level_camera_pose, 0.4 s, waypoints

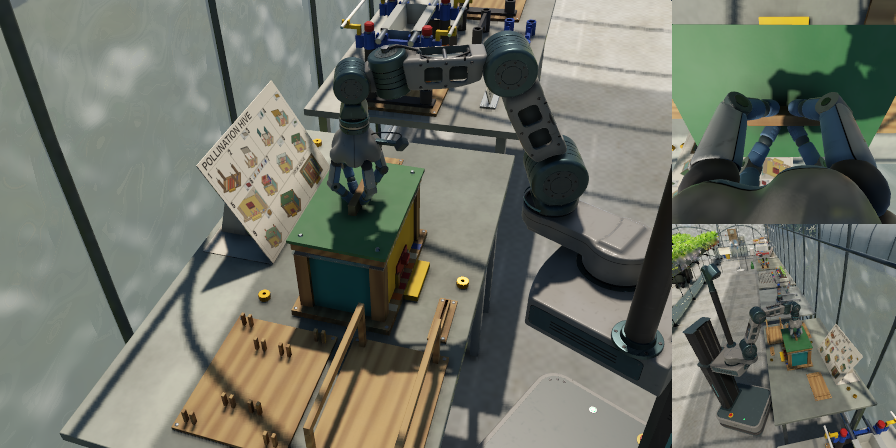R -11 844 1157, 0 100 0, -90 0 -43, 23, tips 0 -21 156, 21 0 157, 0 21 157, -21 0 157. Base. Camera 1061, -4 62 78, 100 7 0
R497711539500600500410500457023t500500500i500500500m500500500r500500500 B500500500

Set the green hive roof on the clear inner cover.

R497712539500600500410500457035t500493500i508500500m500507501r492500501
